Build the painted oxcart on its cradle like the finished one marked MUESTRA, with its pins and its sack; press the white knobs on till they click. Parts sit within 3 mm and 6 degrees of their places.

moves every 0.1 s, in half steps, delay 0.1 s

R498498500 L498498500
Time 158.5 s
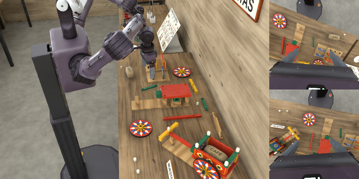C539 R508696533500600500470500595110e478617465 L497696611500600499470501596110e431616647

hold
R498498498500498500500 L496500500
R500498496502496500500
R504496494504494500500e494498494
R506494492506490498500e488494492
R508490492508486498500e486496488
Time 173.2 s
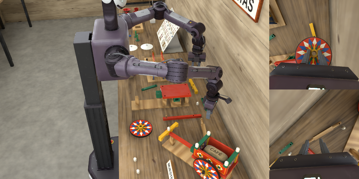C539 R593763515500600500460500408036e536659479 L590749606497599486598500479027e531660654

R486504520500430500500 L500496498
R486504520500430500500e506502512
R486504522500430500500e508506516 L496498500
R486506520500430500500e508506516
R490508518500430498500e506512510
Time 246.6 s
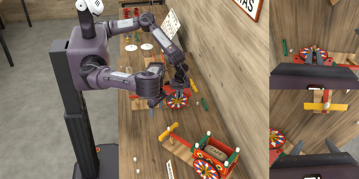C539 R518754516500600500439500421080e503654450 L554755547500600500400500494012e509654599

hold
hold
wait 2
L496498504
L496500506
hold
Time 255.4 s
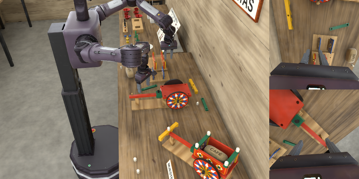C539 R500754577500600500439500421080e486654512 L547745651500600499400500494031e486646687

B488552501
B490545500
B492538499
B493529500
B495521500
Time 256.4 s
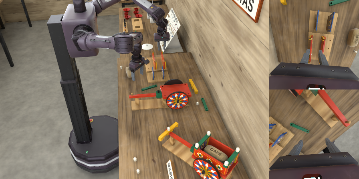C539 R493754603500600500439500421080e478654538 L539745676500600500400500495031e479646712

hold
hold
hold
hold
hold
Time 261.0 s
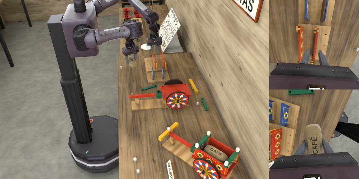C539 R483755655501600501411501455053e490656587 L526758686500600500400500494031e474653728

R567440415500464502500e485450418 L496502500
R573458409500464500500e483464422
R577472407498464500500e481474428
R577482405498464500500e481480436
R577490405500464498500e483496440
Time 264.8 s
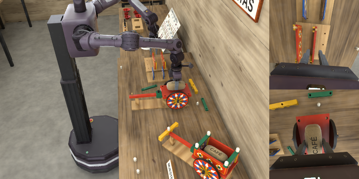C539 R552754573500600500506500400053e485657550 L525759687500600500400500494031e474653728

R494506500
R496506502
R498504500
R498502500
hold
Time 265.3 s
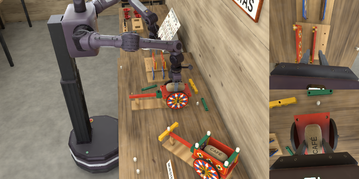C539 R552756572500600500507500400053e485659550 L525759687500600500400500494031e474653728

hold
L498518500
L500538498
L500548498
L498544500
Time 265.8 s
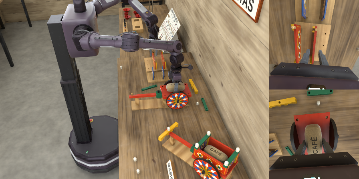C539 R552756572500600500507500400053e485659550 L525765686500600500400500494031e476657727

L498528500
R496498500500500500513 L498510500498500500470
hold
hold
hold
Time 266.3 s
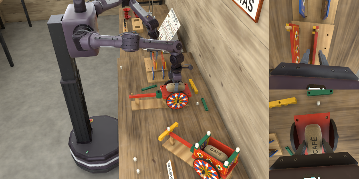C539 R552756572500600500507500400053e485659550 L525771686500600500400500494031e476660726

hold
hold
R496494502 L498496500
R496476502 L498482500
R496454500 L496462502500496498500
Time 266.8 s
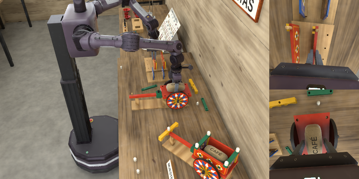C539 R552756572499600500507500400066e485658549 L525770686500600500400500494007e476659726

R494434504500502500500 L496442504500478498500
R490426516500508500500 L500428506500458500500
R473450554500530500500 L500426510500446502500
R459482594500552500462e506494518 L502428514500438500500
R451498611500562500500e512494532 L506440524500438500500
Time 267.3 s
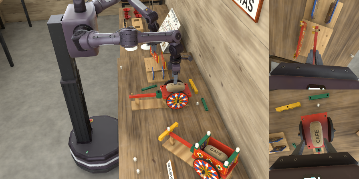C539 R548741580500600500491500400066e484651549 L525753688500600500408500462007e472653732

R451498613500564500500e516496540 L510454534500442502500
R449500613500564500500e517496548 L510474534500454500500
R451500613500564500500e517494558 L508490528500470500500
R451506611500564500500e517500562 L502498516500484500500
R451514607500564500500e519516564 L500498506502494500500
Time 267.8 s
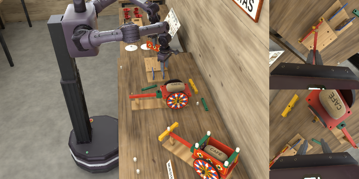C539 R536741609500600499440500420039e486649558 L528745695500600499431499428007e469652735

R453530603502564500500e519524570 L498498500502498500500
R457546598502562500500e515528572
R459562588500562500500
R465570576500558500500
R473560556502546500500
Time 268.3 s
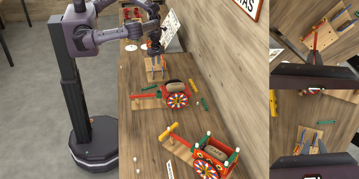C539 R523754639500600499404500473028e491660580 L528745696500600500433500425007e469652735

R482542536502532500500
R490522516502518500500
R494508506500508498500
hold
R496500498500500500500
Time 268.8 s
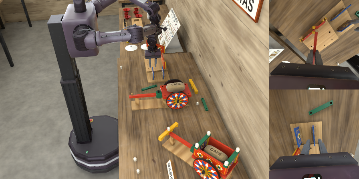C539 R521762646500600500400500494028e491665584 L528745696500600500433500425007e469652735

hold
R498498498
hold
hold
R498498496
R498498494
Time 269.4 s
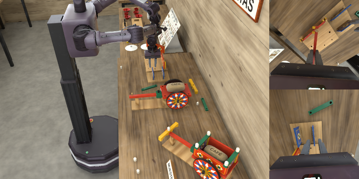C539 R520762647500600499400500494028e491665584 L528745696500600500433500425007e469652735

L496498496
hold
hold
hold
R500518496
R500540494502500500500
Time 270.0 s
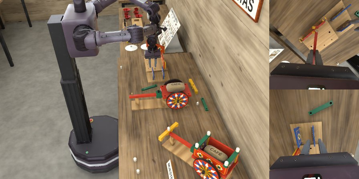C539 R521763646500600500400500494028e491666584 L528745696500600500433500426007e469652735

R498548494
R498542496
R498528498
R498512498500500498472
hold
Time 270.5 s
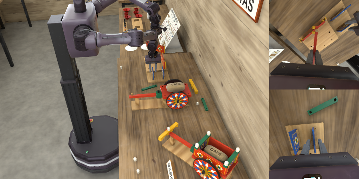C539 R521773646500600500400500494028e491672585 L528745696500600500433500426007e469652735

R496500498500500500500
hold
hold
hold
R498494498
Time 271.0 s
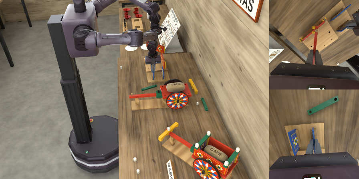C539 R521774646500600500400500494005e491672585 L528745696500600500433500425007e469652735

R498478496
R500458486e504470490
R507446448
R511440410
R515440388
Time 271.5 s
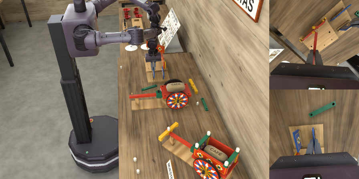C539 R522765639500600500400500494005e491664574 L528745696500600500433500425007e469652735

R517442384 L498496496
R517442386
R515440390e473462426
R515442390e467460430
R517442388e463456438
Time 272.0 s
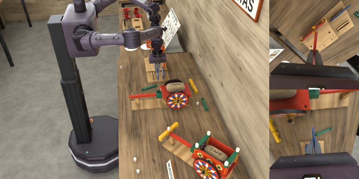C539 R527750610500600500400500494005e486655553 L528745696500600500433500426007e469652735

R517442386e461456446
R517440388e463464454
R515442390e464474460
R515446394
R511456416
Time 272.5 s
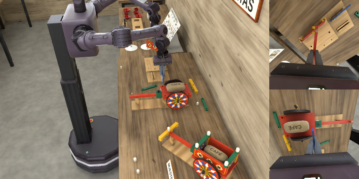C539 R533733577500600501400500494005e472644534 L528745696500600500433500425007e469652735

R507468444
R502482468
R502490486
hold
hold
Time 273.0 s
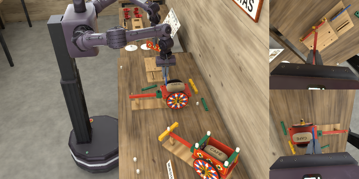C539 R535727565500600500400500494005e470643532 L528745696500600500433500425007e469652735

hold
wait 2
R496500502
R496500504
hold
hold
